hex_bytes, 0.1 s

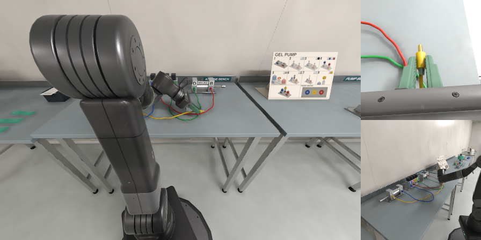R 88 354 514, 73 68 4, 6 0 -100, 14. Base. Camera 416, 0 63 77, 100 0 0

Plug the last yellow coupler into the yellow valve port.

7EF7607958BC803761FFF800800800
